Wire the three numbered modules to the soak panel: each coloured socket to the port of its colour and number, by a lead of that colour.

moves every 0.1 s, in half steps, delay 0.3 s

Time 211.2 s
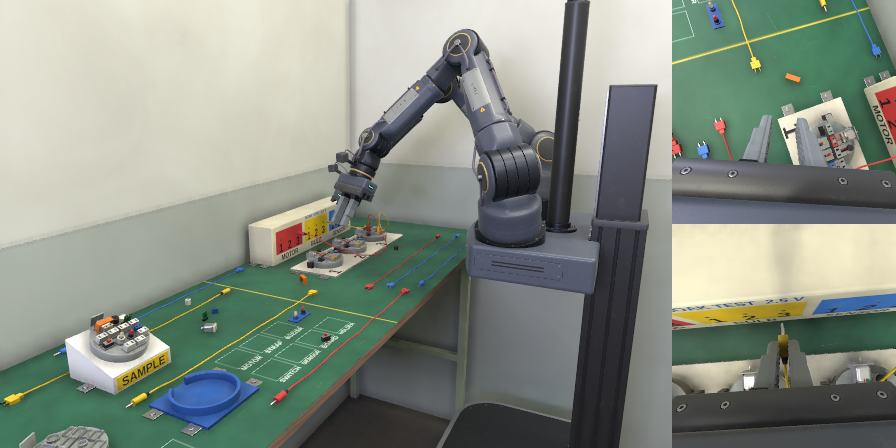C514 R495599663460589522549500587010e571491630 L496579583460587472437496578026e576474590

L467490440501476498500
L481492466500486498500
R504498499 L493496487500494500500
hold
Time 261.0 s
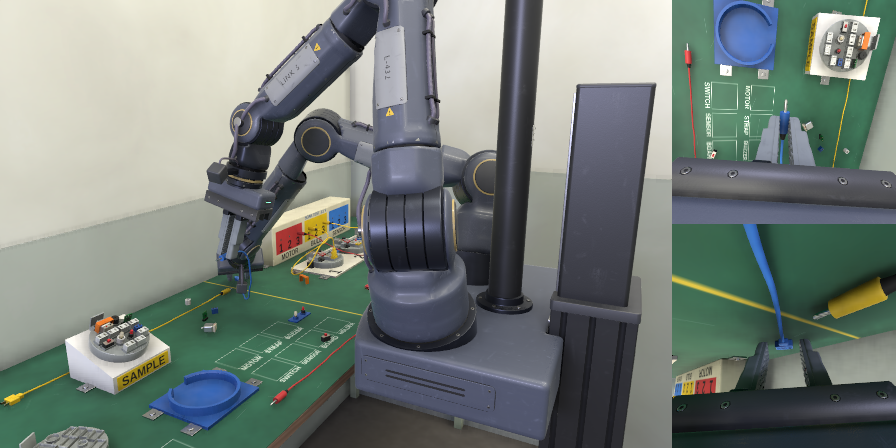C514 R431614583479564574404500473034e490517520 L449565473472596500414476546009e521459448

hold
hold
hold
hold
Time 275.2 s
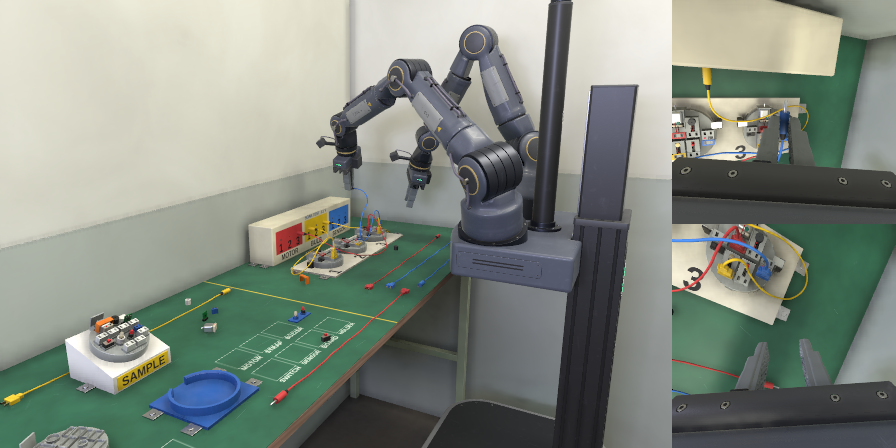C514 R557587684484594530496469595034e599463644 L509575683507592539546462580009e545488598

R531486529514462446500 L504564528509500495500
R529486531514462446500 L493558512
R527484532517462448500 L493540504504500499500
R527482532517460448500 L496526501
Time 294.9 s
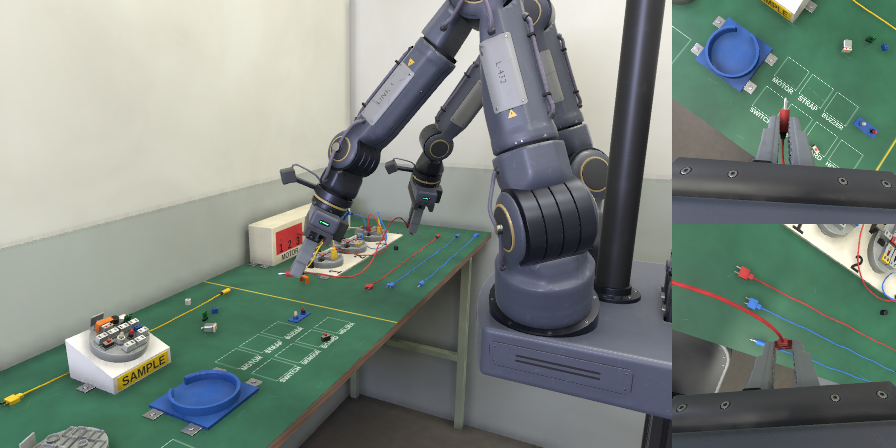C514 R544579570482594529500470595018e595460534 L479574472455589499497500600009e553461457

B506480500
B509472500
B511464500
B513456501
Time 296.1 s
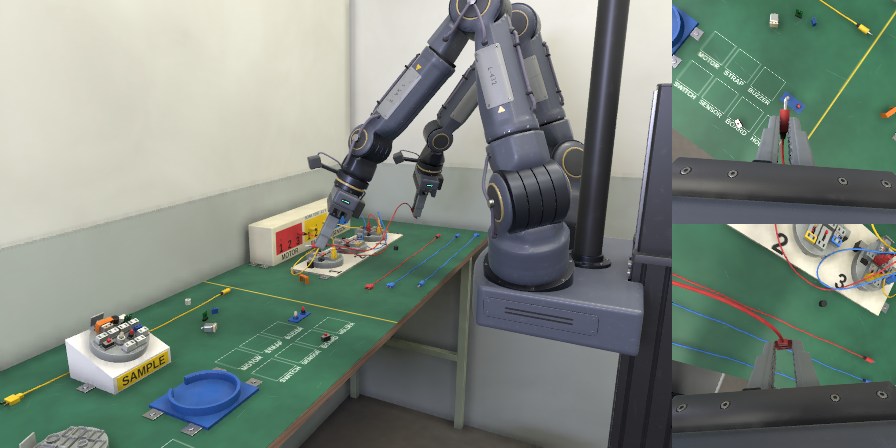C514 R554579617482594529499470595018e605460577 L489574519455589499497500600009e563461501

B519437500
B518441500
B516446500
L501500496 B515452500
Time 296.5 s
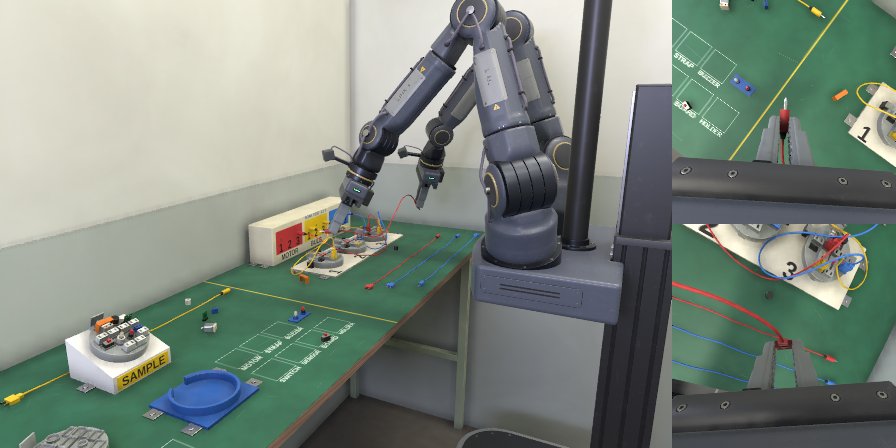C514 R559579642482594529499470595018e611460606 L495574545455589499496500600009e569461530

B513460501
B510466501
B508473500
B505483500
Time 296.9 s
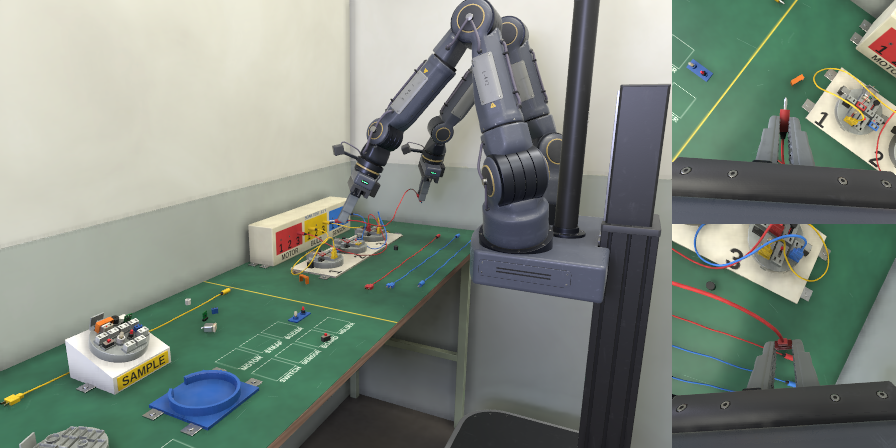C514 R565579670482594529499471596018e616460631 L501574572455589498496500600009e575461554

B503492500
hold
hold
hold
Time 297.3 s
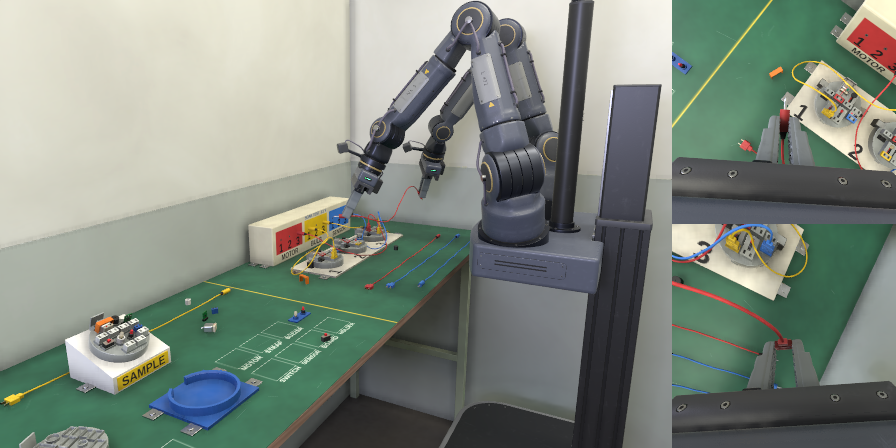C514 R567579680482594529499471596018e619460643 L503574582455589498496500600009e577461566

hold
hold
R486500485499502502500 L490490492500502500500
R469500469498506507500 L476480486500506500500
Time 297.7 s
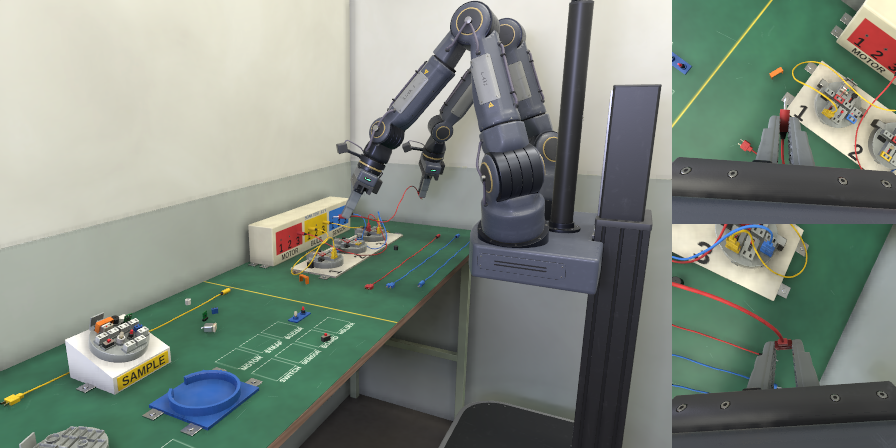C514 R567579680482594529499470595018e619460644 L502574582455589499496500600009e577461567

R443500449497508513500 L455470477500512500500
R422500431496512517500 L438458469500516500500
R409500418495514520500 L426450461500518500500
R406500415495514520500 L424448462501518502500
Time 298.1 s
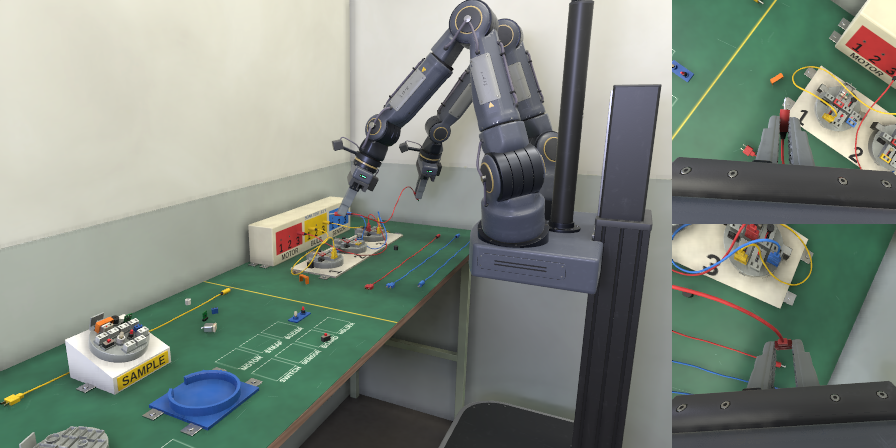C514 R562580676480594529503471596018e617461642 L499571580455589500499500600009e575461564

R406500415495514520500 L424446464501520502500
R406502415493516520500 L424446464500520500500
R404502416493516522500 L424446462500520500500
R402500416493514522500 L422446462501520502500
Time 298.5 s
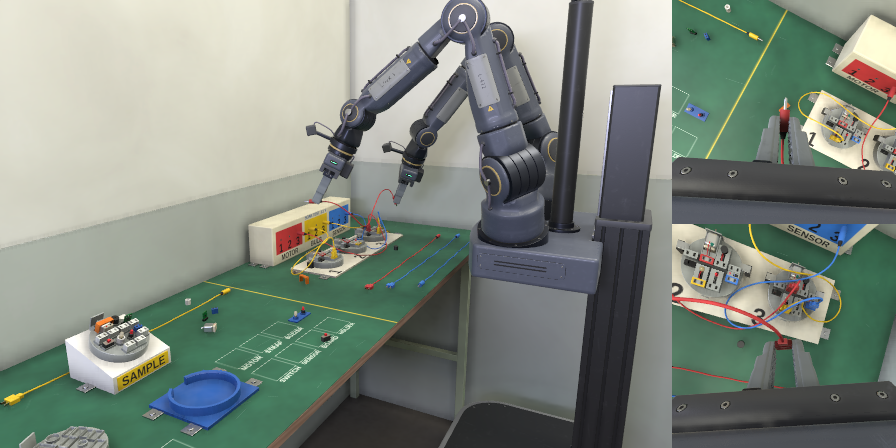C514 R544580660471591528515475596018e606464629 L484562573455589505511500599009e567460548

R404500416495514522500 L424446464501520502500
R406500417495514520500 L427448465500520500500
R406500415493514520500 L424446464500520500500
R407500421493514522500 L425448466499518502500
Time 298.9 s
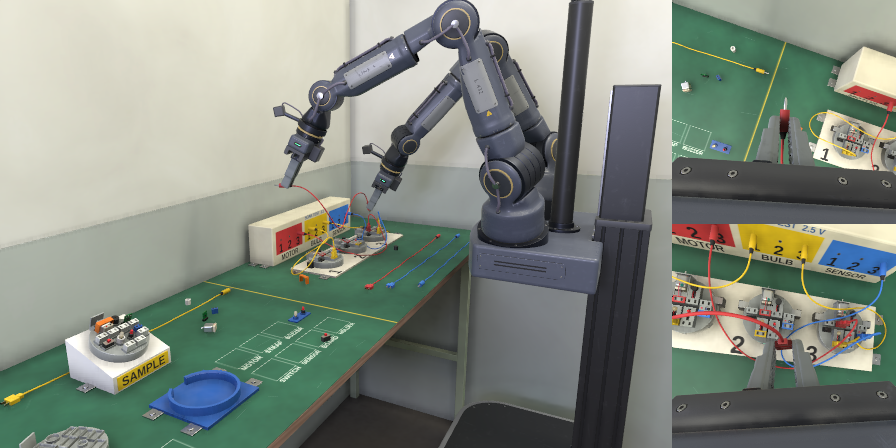C514 R522580642460587528530483594018e597471612 L467550565456589512526499596009e560462538

R410504422495514522500 L427448467499518502500
R420510430496512517500 L436452469501518502500
R438528446495510514500 L452462475501514502500
R460548467497506511500 L469476485501508502500
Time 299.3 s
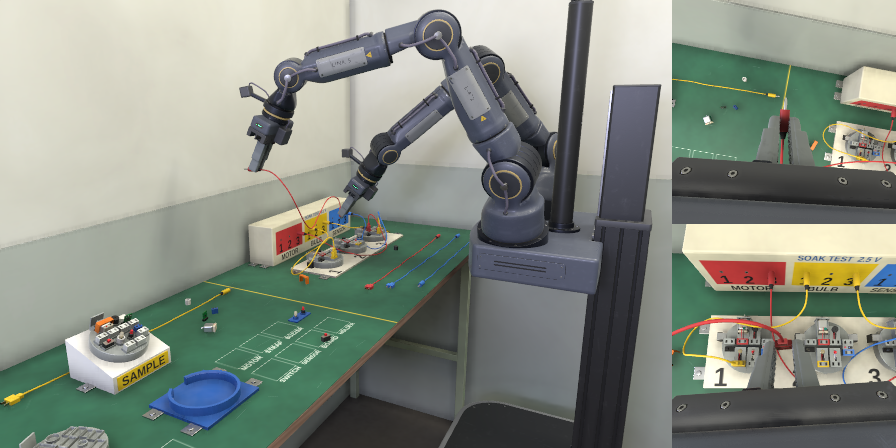C514 R499581621449581530543494590018e590482596 L448538556459589519541500591009e550468536

R484564486 L488486495
R499570496
R503554503500500500500
R502536501 L502498501
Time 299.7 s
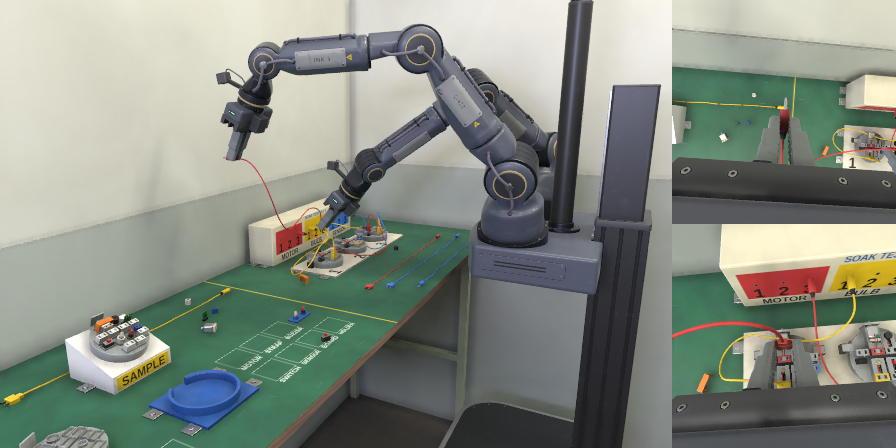C514 R486589610444577532549500587018e584497586 L438532551461589523550500587009e541474535

R502516501
hold
hold
R504500501
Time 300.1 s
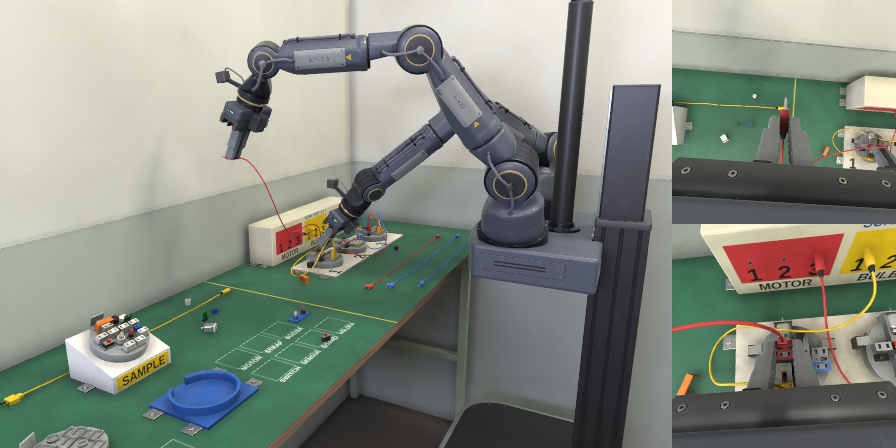C514 R486600610444577532549500587018e580506583 L438531551460589523549500587009e540475535

hold
hold
L505496503
L505494503
hold
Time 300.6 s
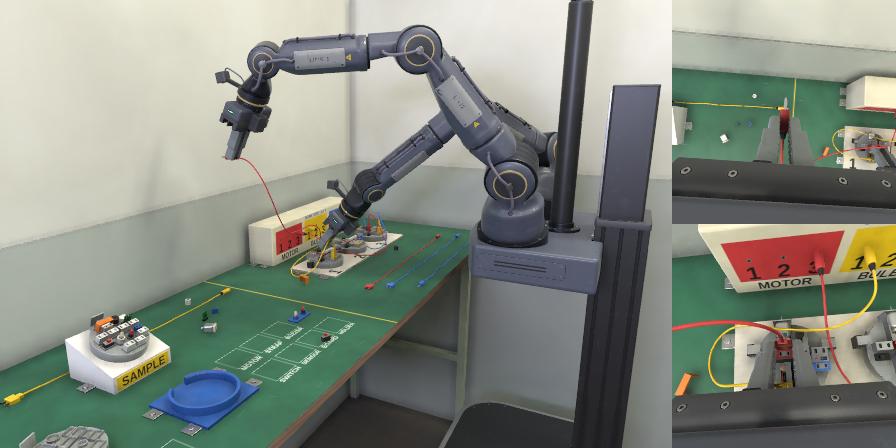C514 R486601610444577532549500587018e580506583 L438531551460589523549500587009e540475535

hold
L502498501
hold
R504500501
R506504498
R507510496
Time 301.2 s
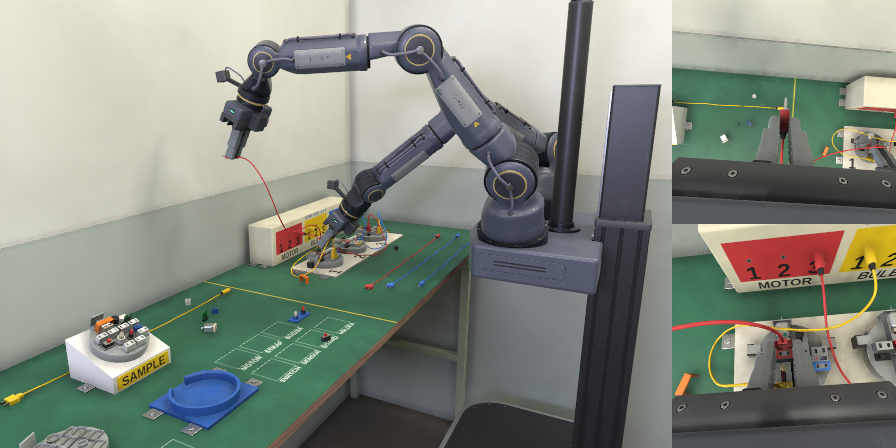C514 R486601610444577532549500587018e580506583 L438531552460589523549500587009e540475535

R507514496
R506514498
R504514501
R502514501
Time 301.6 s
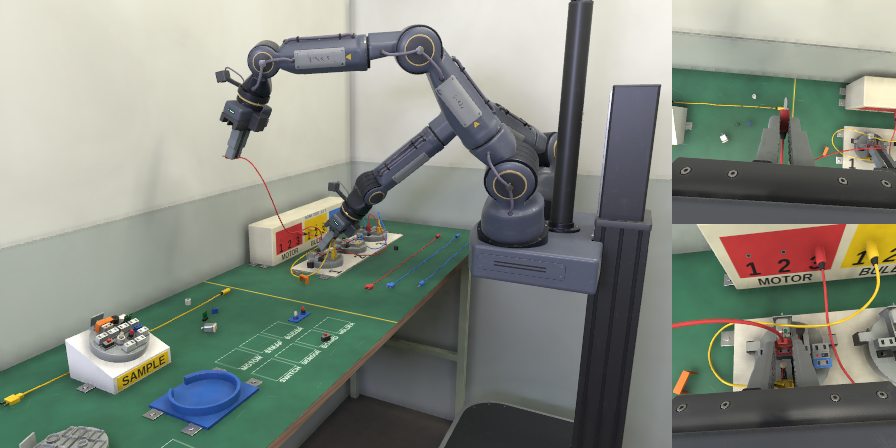C514 R487602610444577532549500587018e580507582 L438531552460589523549500587009e540475535

R502514501
R502514501
hold
hold
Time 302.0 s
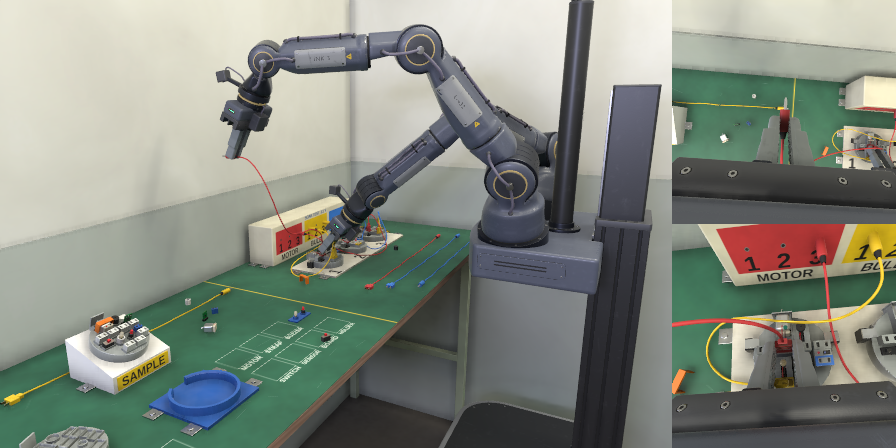C514 R487604610444576532550500587018e580509581 L439531552460589523549500587009e540475535

R504520501
R504526501
R506528500
hold
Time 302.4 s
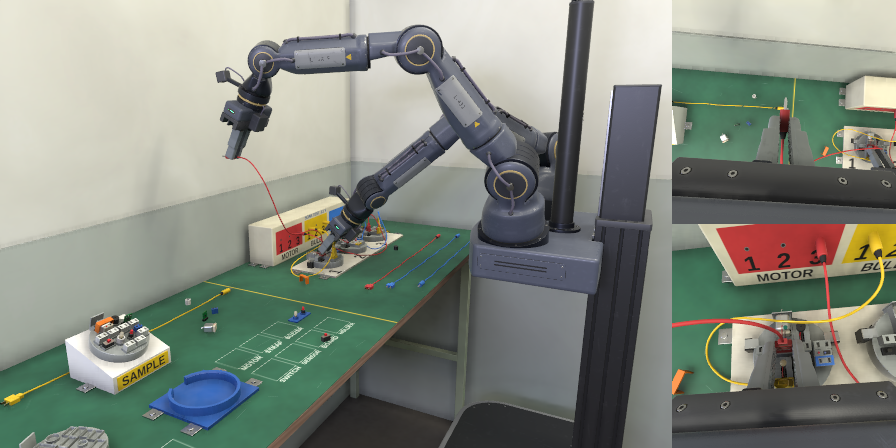C514 R487604610444576532550500587018e580510580 L438531552460589523549500587009e540475535

R504510501
R504498501
R504494501
hold
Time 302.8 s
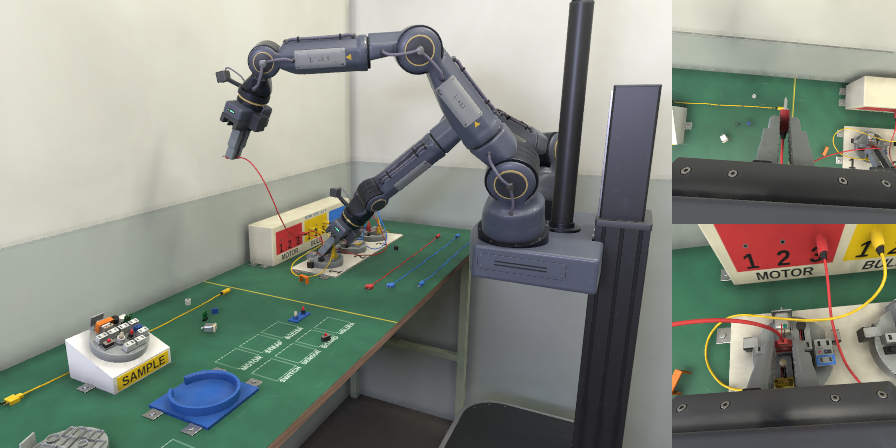C514 R487606610443575533550500587018e580511580 L438531552460589523549500587009e540475535

hold
hold
hold
hold
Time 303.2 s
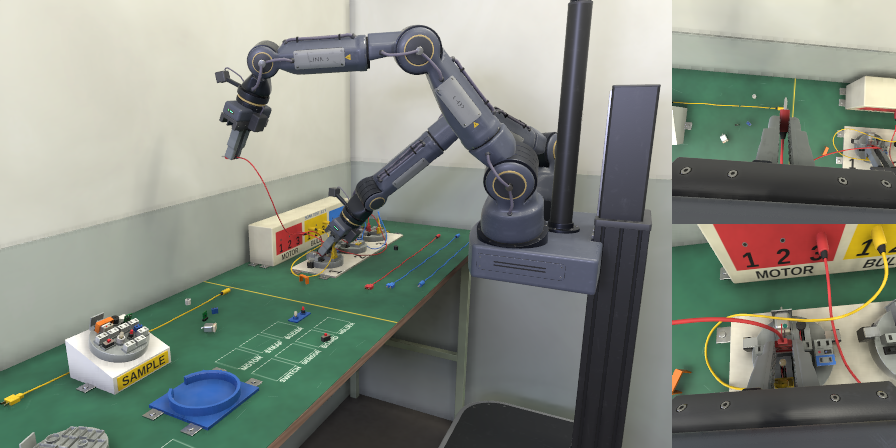C514 R487606610444577532550500587018e580510581 L438531552460589523549500587009e540475535

R504494501501500502512
hold
hold
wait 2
R500498500
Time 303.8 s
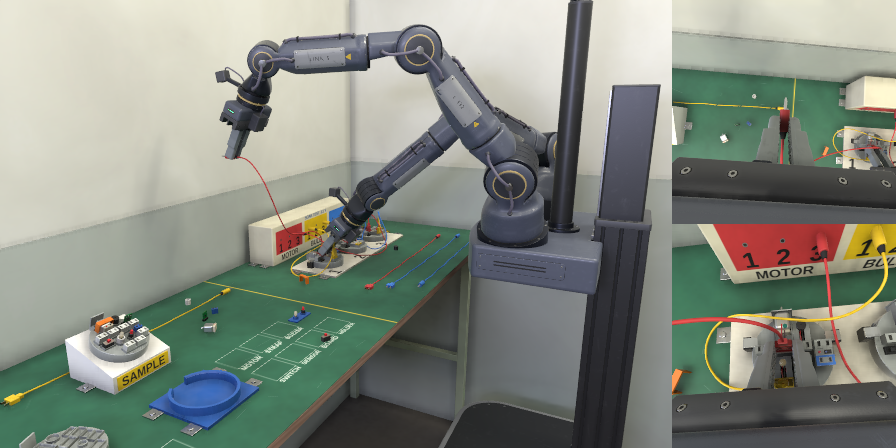C514 R487606610444577532550500587018e580510581 L438531552460589523549500587009e541475535

R504494499 L506504507
R513486495 L513514517
R524474488 L522528536
R538460480 L531546556
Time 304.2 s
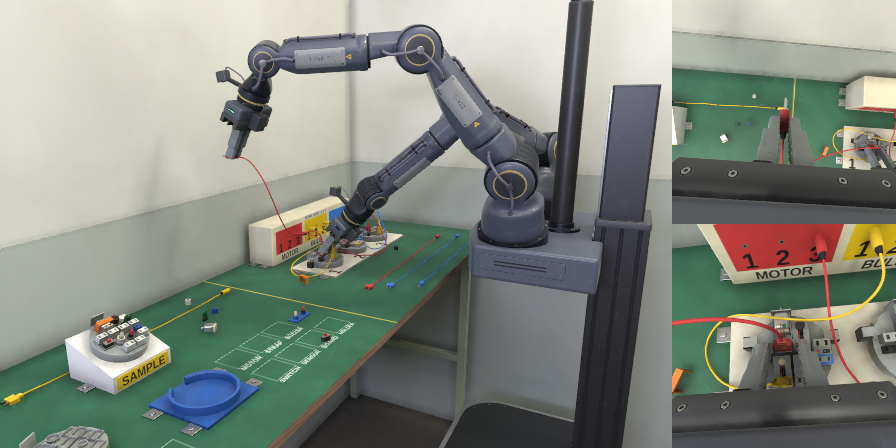C514 R488605610444576532550500587030e580510581 L438531552460589523549500587009e540475535

R548448477 L539562572
R555446480499502498500 L545566577
R563450494499508498496 L546570581
R573460518498520499500 L546570581499500498500
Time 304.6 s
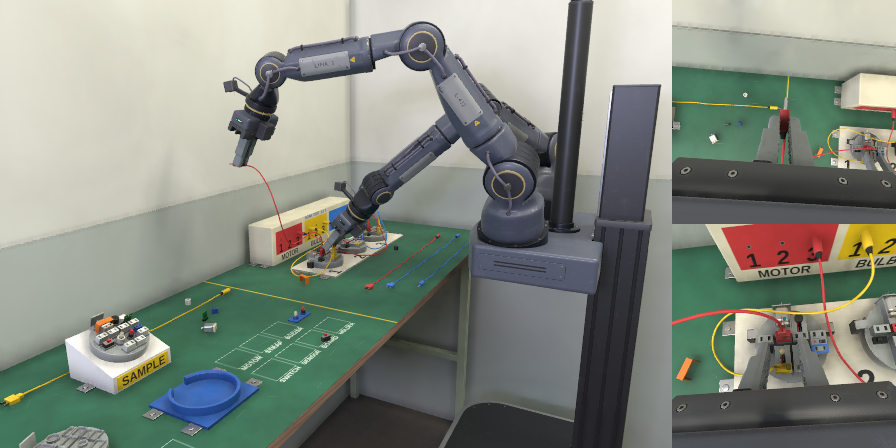C514 R492600607444576532549500587030e585504578 L442538559460589523549500587009e543473537

R584472544496530499500 L546574583
R592482567494540500500 L546572583
R599486580493546498500 L546572583
R600488583493546498500 L544570582e496514565
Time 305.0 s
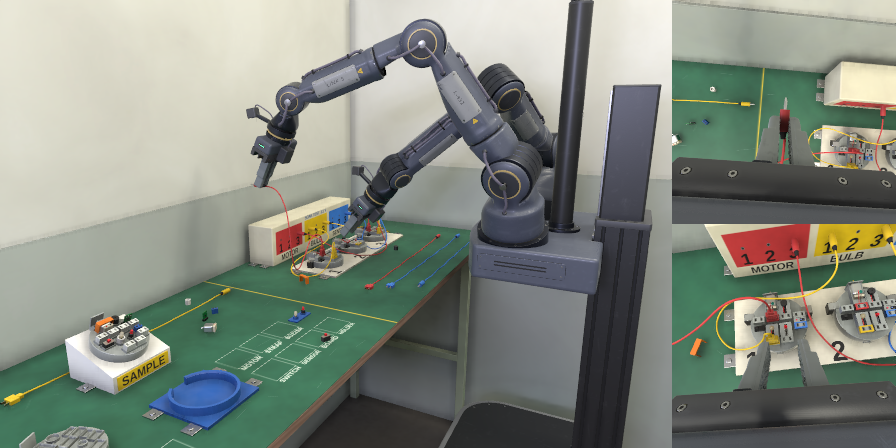C514 R504590605446577534553500585030e597494574 L450551574460589523549500587009e545471543

R601488585493548498500 L546572581
R600490582493548498500 L543570578
R602490581493548498500 L537570569
R602488583493548498500 L527572557
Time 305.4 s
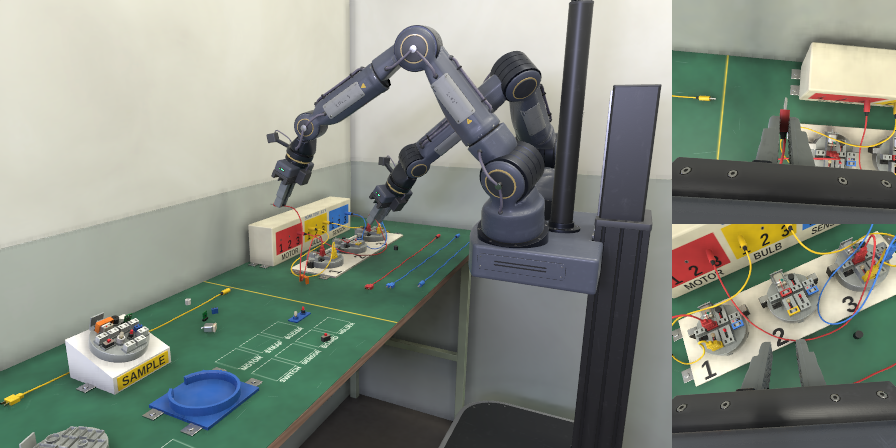C514 R526586622460580545579504562026e605488574 L461570595461589522549499587009e544474556

R600488582493546498500 L511566536
R602490581493546498500 L499562521
R603490579493546498500 L494552510
R600488575493546498500 L497536503
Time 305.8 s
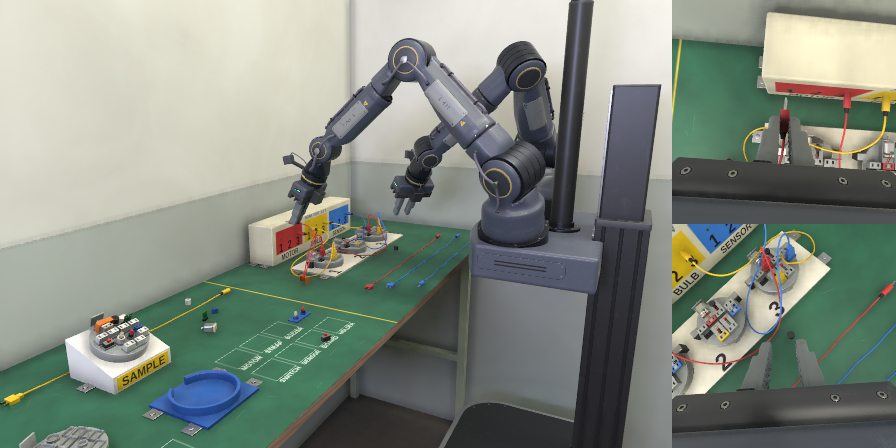C514 R548584640479583552595506530026e608482577 L468586609461589522549500587009e542480569

R600488575493548498500 L499518502
R601488577495548497500 L500506500
R601490577495546495500e479480561 L502500499
R593490571493542498500e480480567
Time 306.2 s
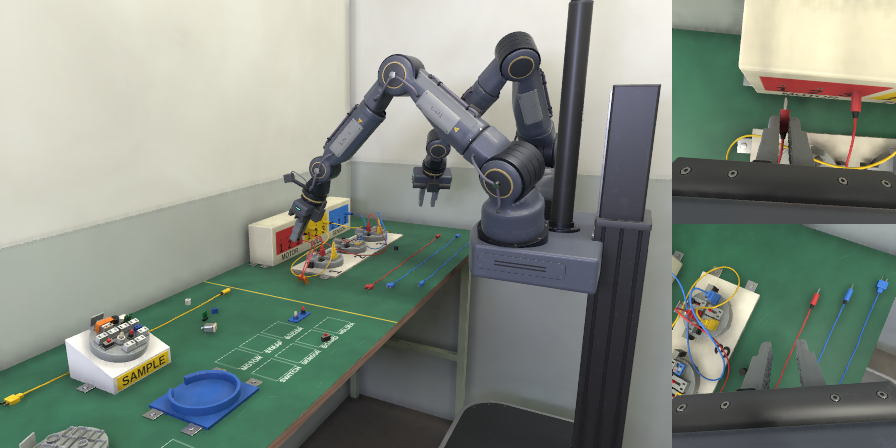C514 R569582657498586551600505495026e608476585 L467598612461589522549500587009e537487574

R580490560496536499500e482486558
R559492543498528499500
R533494524499516498500
R515496511
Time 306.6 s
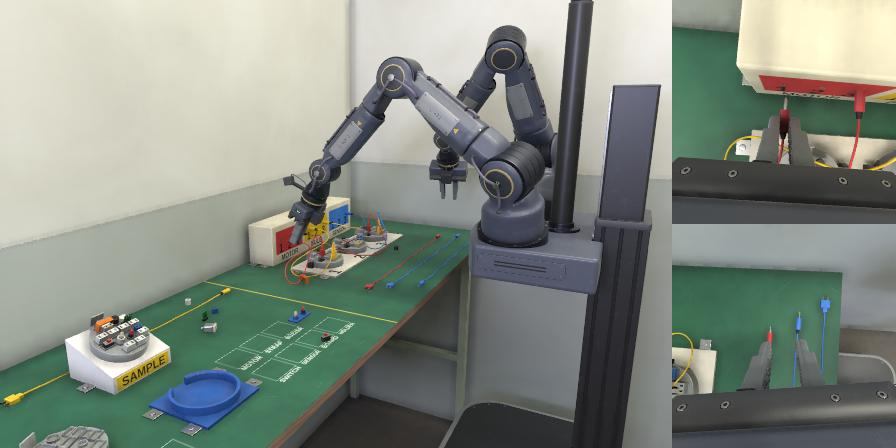C514 R588580671515588544594502465026e604471599 L467599612461589523549500587009e537488574

hold
hold
R500500500500500500500
hold
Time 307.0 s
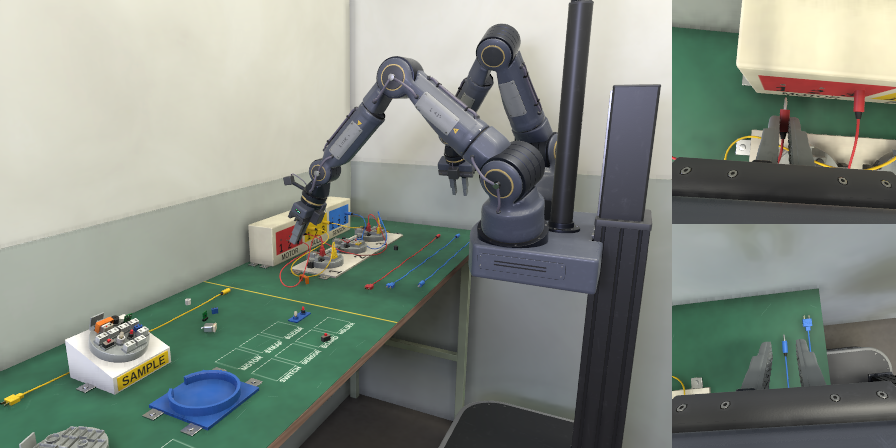C514 R599579680523589539586500449026e602470605 L467599612461589522549500587009e537488574

hold
L500498500
hold
hold
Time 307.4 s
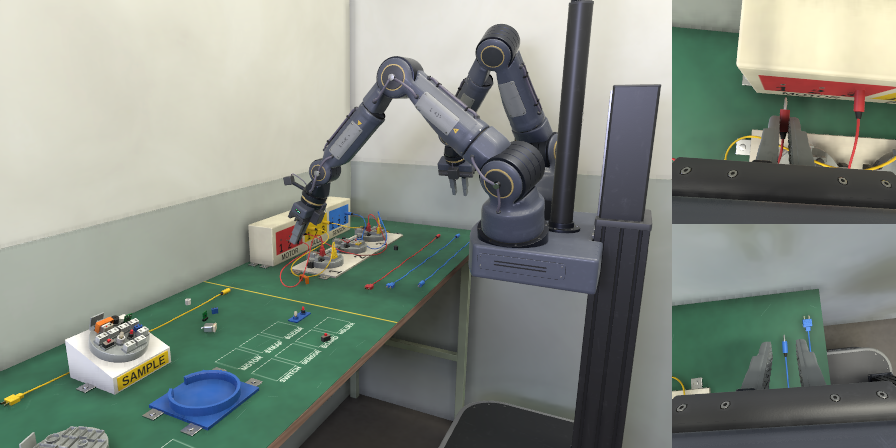C514 R599579680523589539586500449026e602470605 L467599612461589522549500587009e537488574

hold
L496500499
L490500501
L486500504499500502500
L485498504
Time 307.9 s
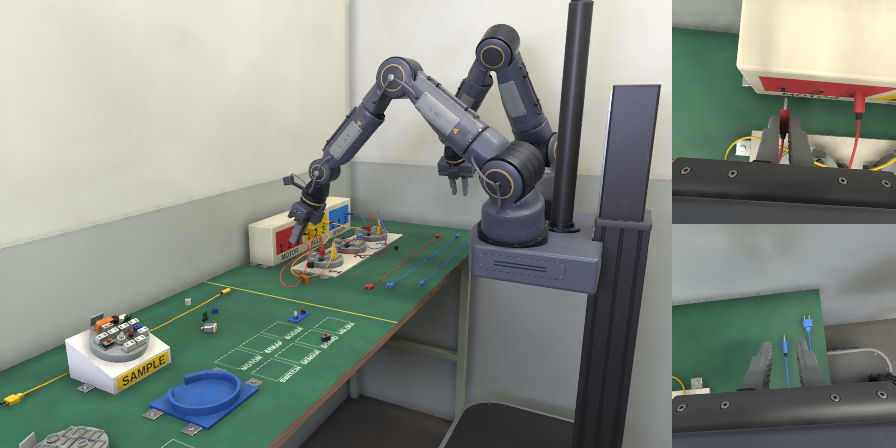C514 R599579680523589539586500449026e602470605 L467599612461589522549500587009e536488574

L485496506
L484496508
L480498511
L477496514
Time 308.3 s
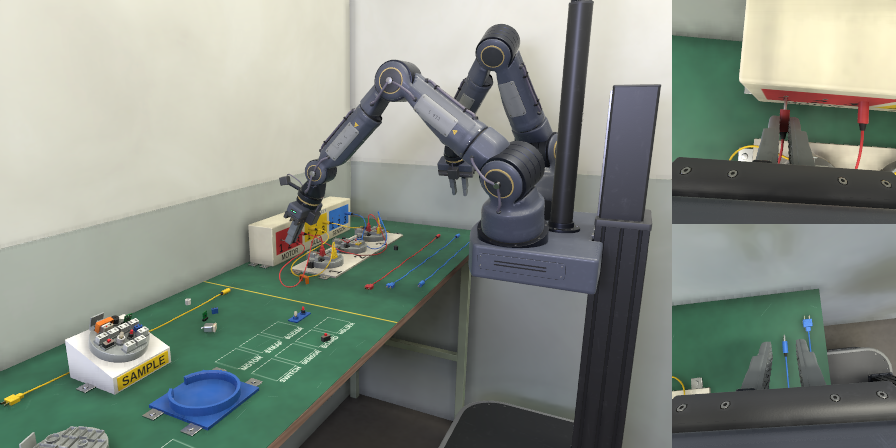C514 R599579680523589539586500449026e602470605 L463599613460589522549501587009e535490575

L477496514
L476496512
L478496512
L480496509
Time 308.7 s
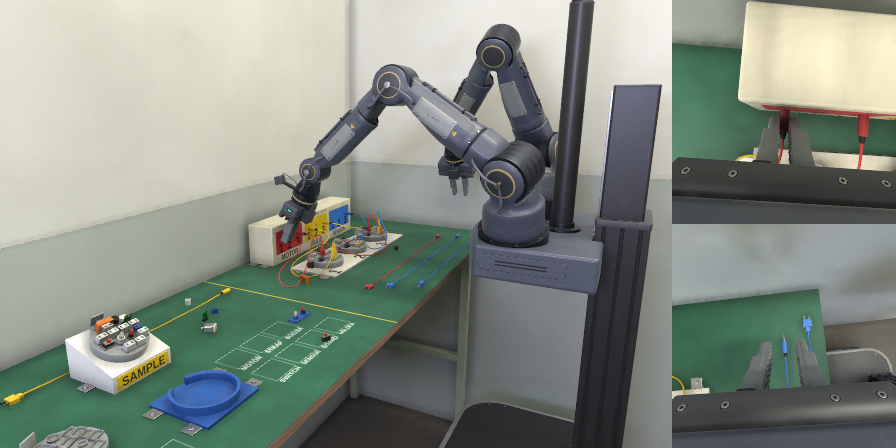C514 R599579680523589539586500449026e602470605 L461599615461590521549501587009e534493576

L491498504
L500498500
L504500499
hold
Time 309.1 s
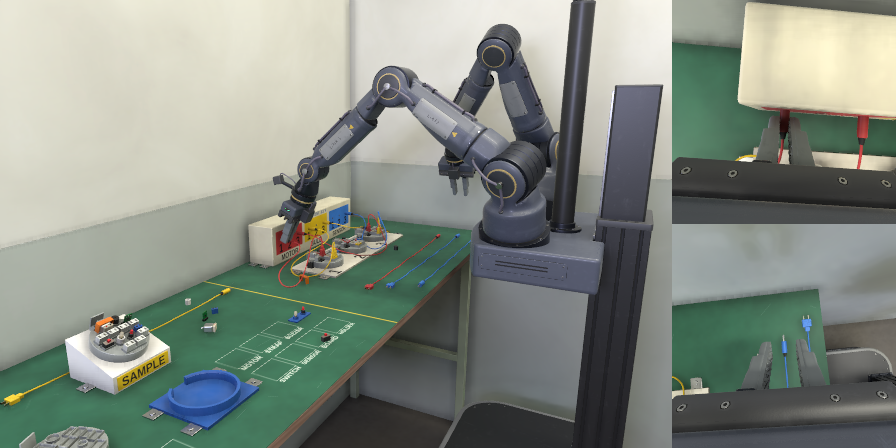C514 R599579679523589539586500449026e602470605 L460599615463590521549500587009e534494576

L502498499
hold
L502498499500500500513
hold
hold
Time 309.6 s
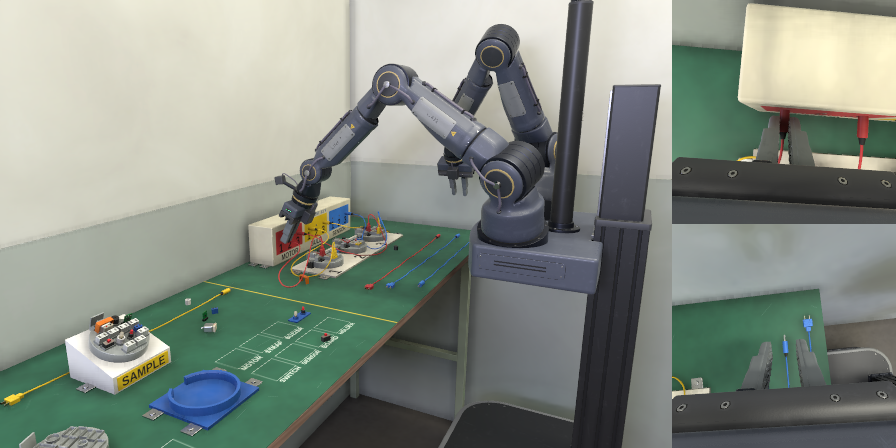C514 R599579680523589539586500449026e602470605 L460599615460589522549501587009e534492576

hold
hold
hold
R502502499
R502518499 L505488497
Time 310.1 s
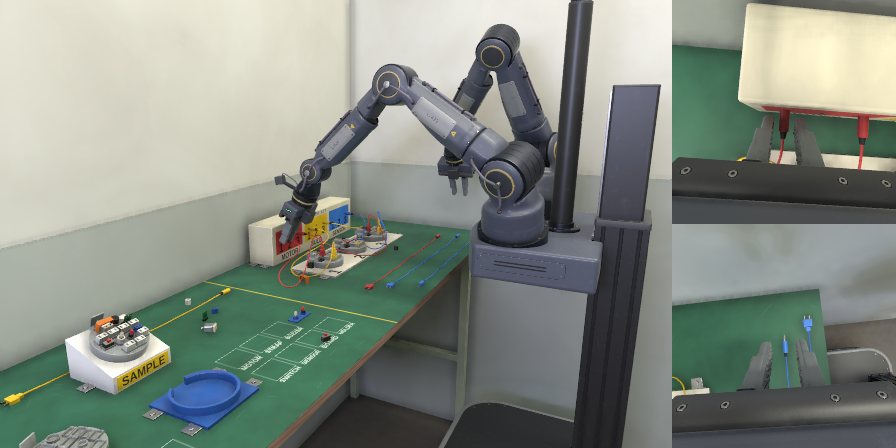C514 R599579680523589539586500449026e602470605 L460599615460589522549501587022e534492576

R502540499 L511474495
R502568499 L520454491
R502582499 L526442487
R504556499 L518460491e515472479
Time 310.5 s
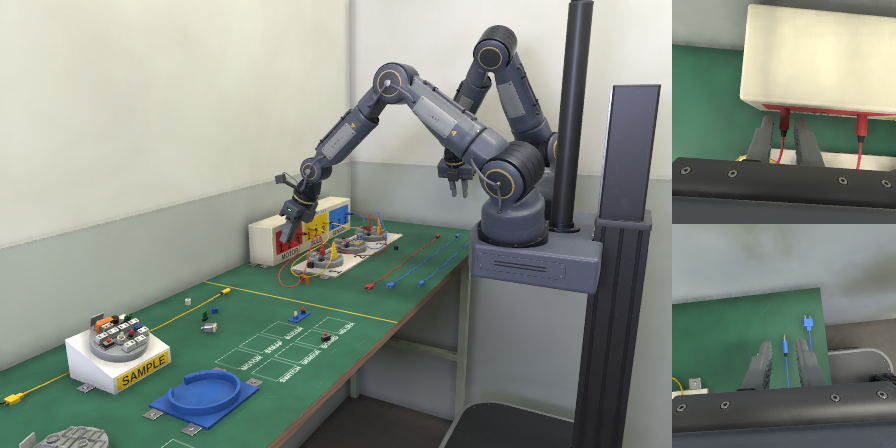C514 R599580680523589539586500449026e600470606 L461598615460589522549501587022e535491575

L507484496e496492478
L501498498e486502479
R501500498 L501498498500502500512e487504481
R502524499 L518488489493508498500e499490482
